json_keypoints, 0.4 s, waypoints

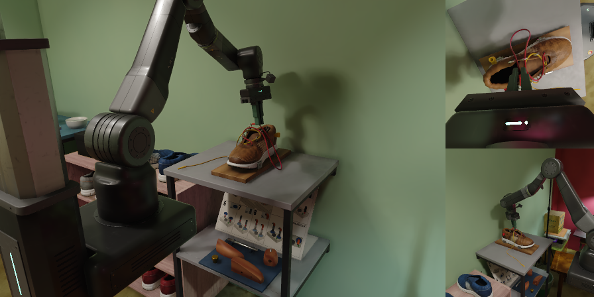R 629 -53 956, -5 -18 -98, -97 26 0, 5. Base. Camera -422 -623 1253, 78 54 -32, 57 -82 -3
{"arm": {"points": [634.9, -30.9, 1073.9, 640.6, -55.9, 956.0, 616.6, -49.4, 956.1]}, "base": [0.0, 0.0, 0.000]}

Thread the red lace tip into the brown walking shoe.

{"arm": {"points": [635.7, -28.8, 1070.2, 639.8, -53.1, 952.3, 619.9, -48.3, 952.4]}, "base": [-0.1, -0.1, 0.000]}
